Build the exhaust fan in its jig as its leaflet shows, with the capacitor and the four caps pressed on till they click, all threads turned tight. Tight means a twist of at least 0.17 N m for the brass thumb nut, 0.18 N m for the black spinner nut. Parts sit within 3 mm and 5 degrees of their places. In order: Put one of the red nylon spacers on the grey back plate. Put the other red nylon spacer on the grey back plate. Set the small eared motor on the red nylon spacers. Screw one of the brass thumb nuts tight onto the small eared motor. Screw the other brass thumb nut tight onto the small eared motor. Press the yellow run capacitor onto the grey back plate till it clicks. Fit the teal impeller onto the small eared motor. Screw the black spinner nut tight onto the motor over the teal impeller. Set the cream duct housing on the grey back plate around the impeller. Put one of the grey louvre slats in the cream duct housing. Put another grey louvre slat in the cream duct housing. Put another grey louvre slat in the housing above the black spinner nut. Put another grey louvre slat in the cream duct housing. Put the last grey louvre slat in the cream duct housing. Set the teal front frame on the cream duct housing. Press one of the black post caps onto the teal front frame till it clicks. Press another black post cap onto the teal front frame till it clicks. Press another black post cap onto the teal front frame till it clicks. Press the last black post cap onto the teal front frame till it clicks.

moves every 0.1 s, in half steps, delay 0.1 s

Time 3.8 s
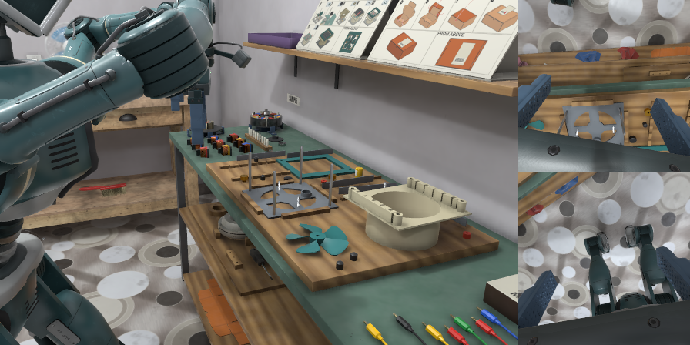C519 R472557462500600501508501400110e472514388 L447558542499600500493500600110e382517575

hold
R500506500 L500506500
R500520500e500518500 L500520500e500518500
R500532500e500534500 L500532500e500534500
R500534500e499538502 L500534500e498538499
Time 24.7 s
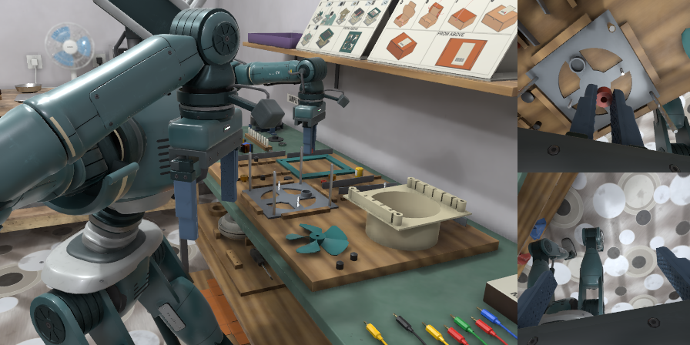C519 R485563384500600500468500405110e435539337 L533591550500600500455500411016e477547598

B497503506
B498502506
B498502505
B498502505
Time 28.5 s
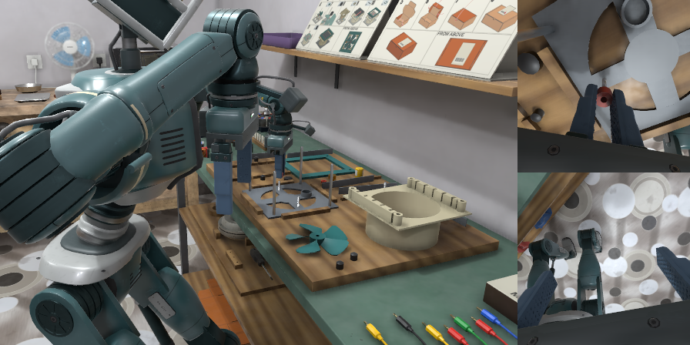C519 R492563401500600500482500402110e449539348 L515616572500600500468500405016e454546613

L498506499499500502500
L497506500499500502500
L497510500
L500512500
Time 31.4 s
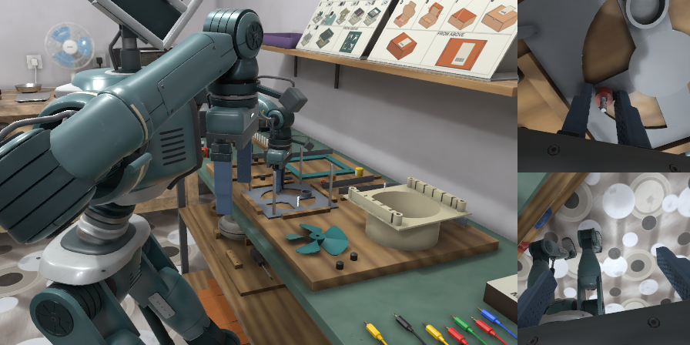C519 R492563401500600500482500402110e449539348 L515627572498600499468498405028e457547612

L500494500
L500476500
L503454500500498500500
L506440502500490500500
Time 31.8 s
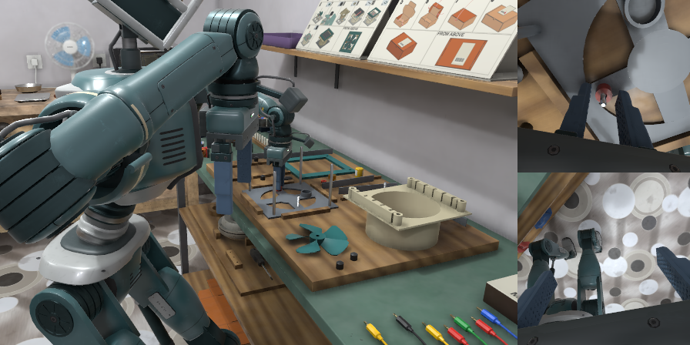C519 R492563401500600500482500402110e449539348 L515624572498600499468498405028e456546612

L513436506498476499500
L522440511500460497500
L531446513501448496500
L533450514501442496500
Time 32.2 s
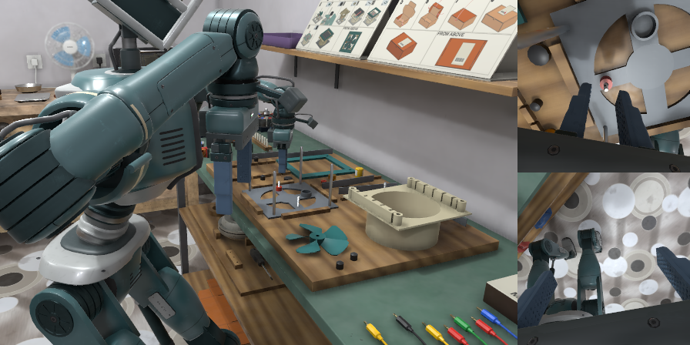C519 R492563401500600500482500402110e449539348 L518611573500600498489498401028e454545612

L533450514501440496500
L531450516501442496500
L531452516501442496500
L533454514501440496500
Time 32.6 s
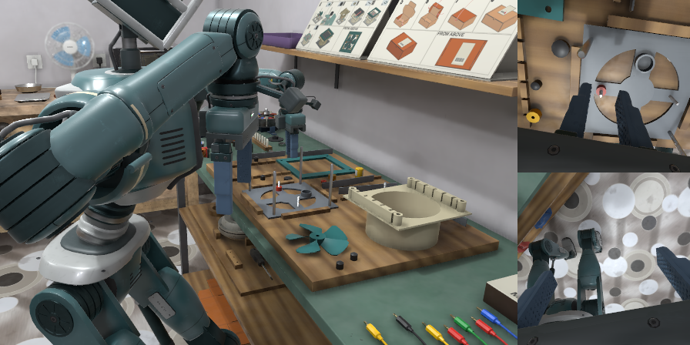C519 R492563401500600500482500402110e449539348 L525600577504600500531499405028e457546612

L534464515503438497500
L534480518504436495500
L534494518504436495500
L534498518504434498500
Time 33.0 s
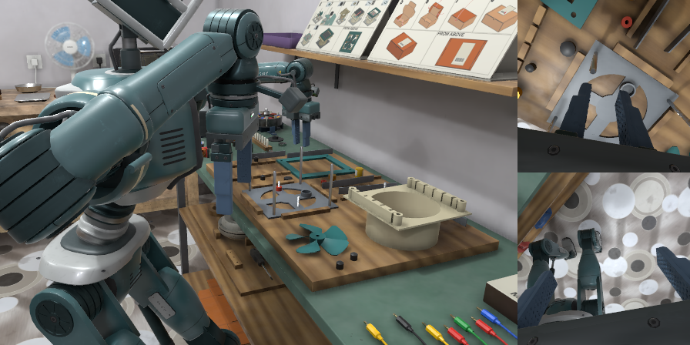C519 R492563401500600500482500402110e449539348 L532594580506600504570499429028e462548612

L534500518504434498500
L533500520505434497500
L532502518505434497500
L530508517506436499500
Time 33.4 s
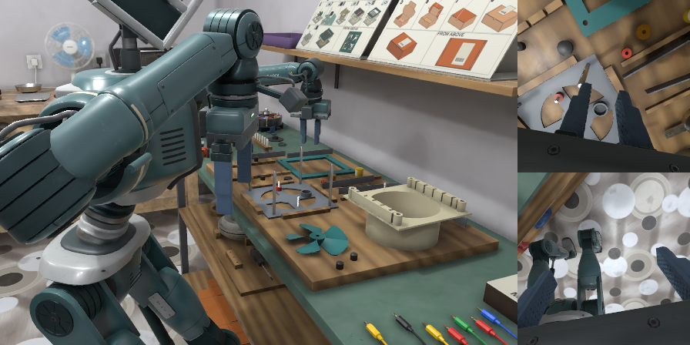C519 R492563401500600500482500402110e449539348 L539593584504599510595499469028e470552611

L528524516504438501500
L527546515504444501500
L524564515506448499500
L523572514506452499500
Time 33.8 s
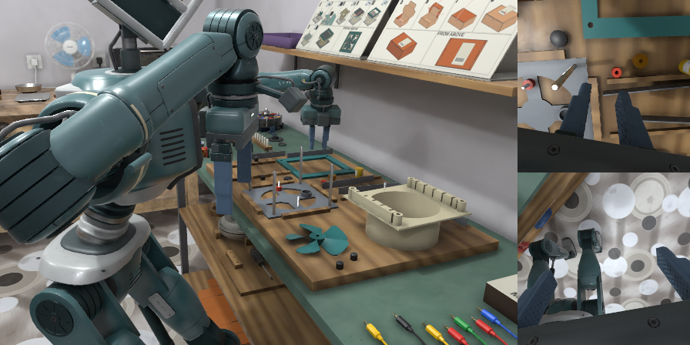C519 R492563401500600500482500402110e449539348 L545600587498599513599500512028e477556609

L521572512503454500500e522514492
L518568510503460500500e523510491
L512558507503470500500e518514491
L507546504e509514495
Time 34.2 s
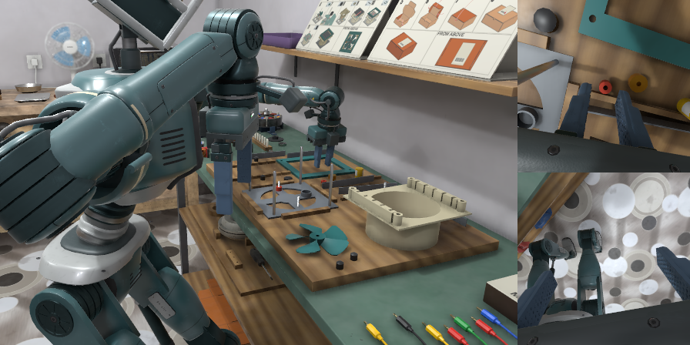C519 R492563401500600500482500402110e449539348 L550615590493599515590500543028e482559607

L503532503500496500500e504504498
Le504502498
hold
L498500499500500500500
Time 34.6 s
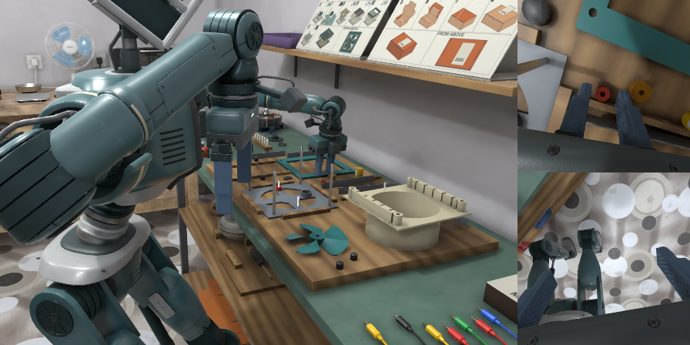C519 R492563401500600500482500402110e449539348 L550620590492599514589500547028e484561606

hold
hold
L502516501500500500503
L502532501498498499500
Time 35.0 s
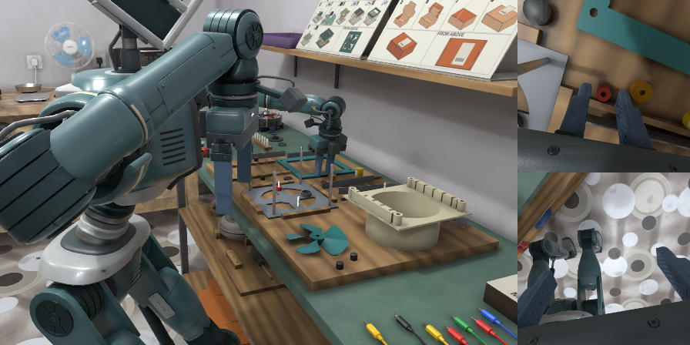C519 R492563401500600500482500402110e449539348 L550621590492599514588500547028e484561606

L502536501
L500528500
L500514500
hold
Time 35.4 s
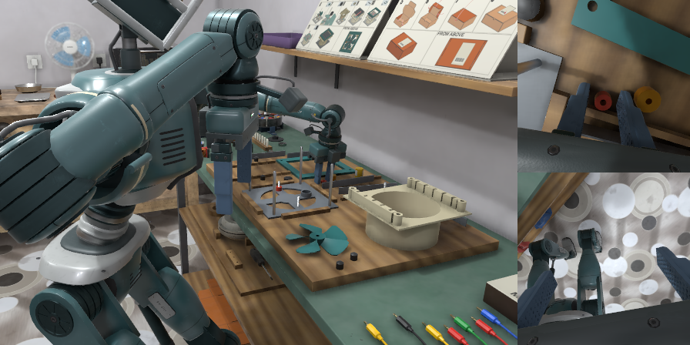C519 R492563401500600500482500402110e449539348 L550627590492599514588500548031e484562606

L500500500
L500500500
L500500500500500500469
hold
hold
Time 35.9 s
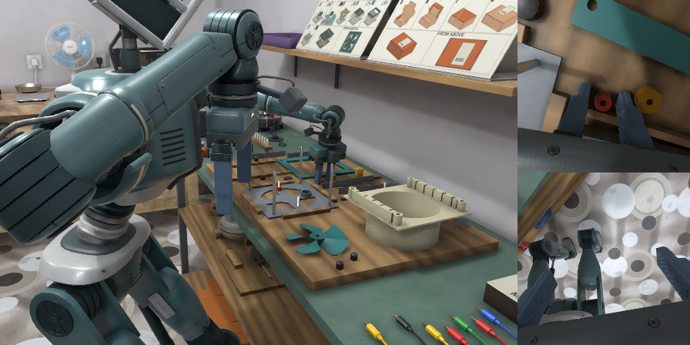C519 R492563401500600500482500402110e449539348 L550627590492599514588500548025e484562606

hold
hold
hold
L500496500
L500480500
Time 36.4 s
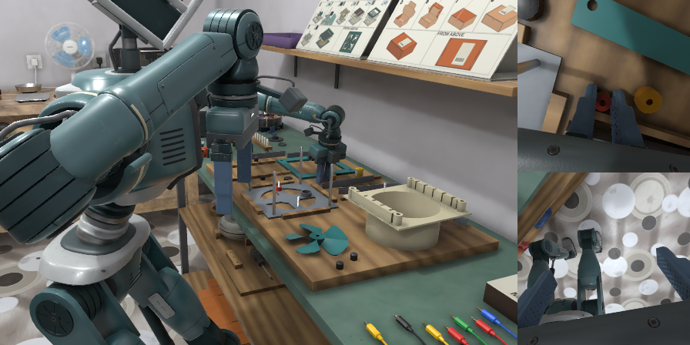C519 R492563401500600500482500402110e449539348 L550627590492599514588500548017e484562606

L501462498
L499446494500504500500
L494442485500512500500
L482454462500528500500
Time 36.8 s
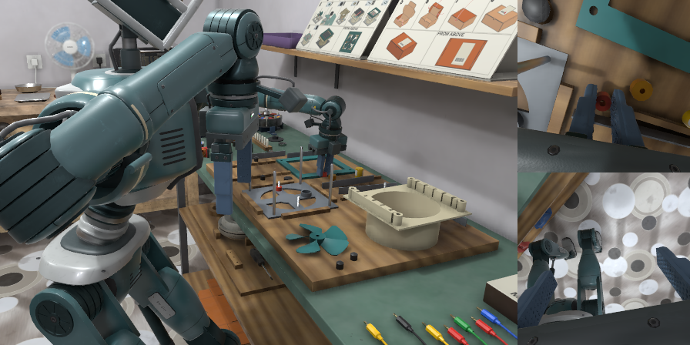C519 R492563401500600500482500402110e449539348 L550619589493599514589500546017e483561606

L472472440500544500500
L464482421499558502500
L460486410499566502500
L458490406499568502500
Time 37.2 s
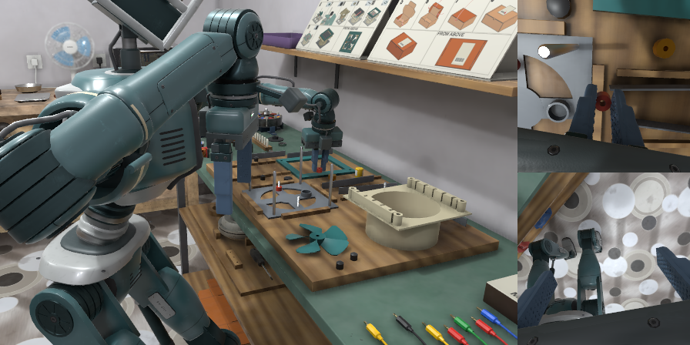C519 R492563401500600500482500402110e449539348 L544613576498599516599500512017e481559607

L457494407499568502500
L457502407499568502500
L459508409500566500500
L462512417499558502500
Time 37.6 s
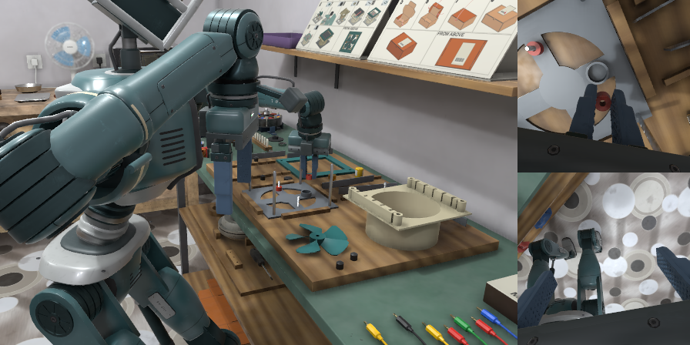C519 R492563401500600500482500402110e449539348 L535612557506599515593500463017e483560607

L469512428499550502500
L478514448499536502500
L486516470500522500500e512502495
L493512486498510499500e503496500
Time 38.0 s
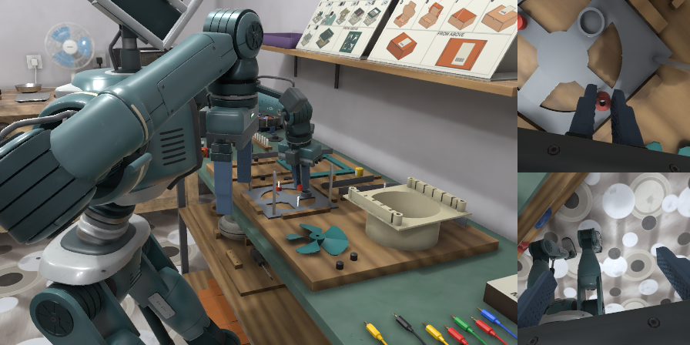C519 R492563401500600500482500402110e449539348 L529615543510599512576501435017e488564604

hold
hold
hold
L500502503502500501500
L499504504
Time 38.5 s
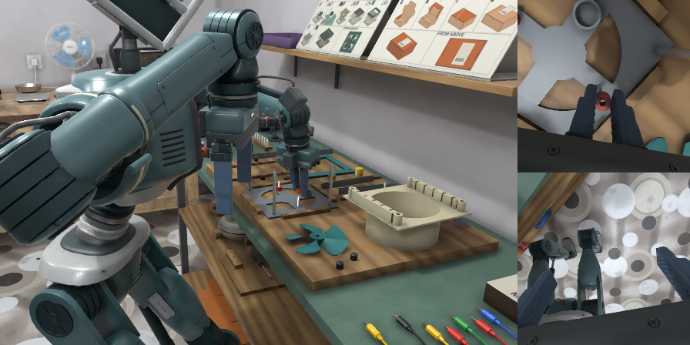C519 R492563401500600500482500402110e449540348 L528616542511599511574500433017e489563603

L499506504
L499506504
L499506504
L499508502
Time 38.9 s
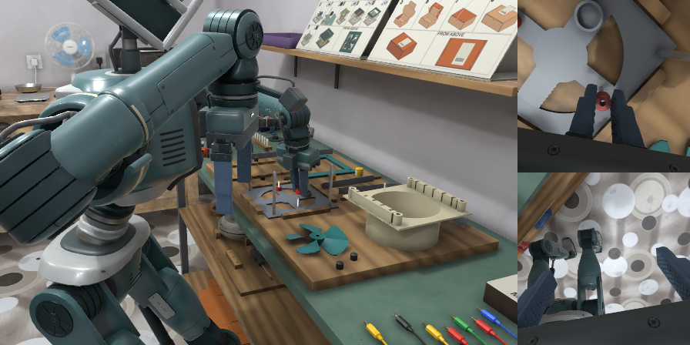C519 R492563401500600500482500402110e449540348 L528617543510599512574500433017e488563604

L500510500
L501512498
L500512500
L498512499
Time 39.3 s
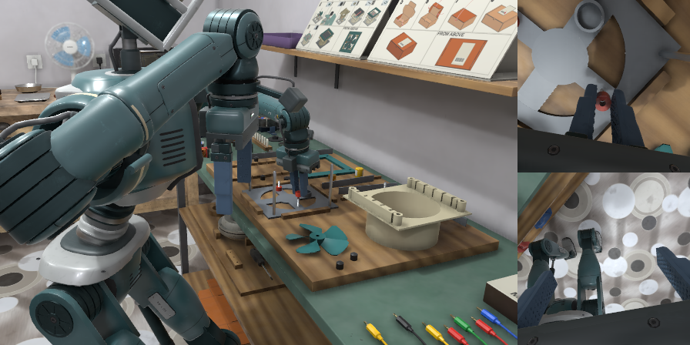C519 R492563401500600500482500402110e449540348 L528619543510599512574500433017e488564604

L500512500
L500512500
L500510500
L500510500
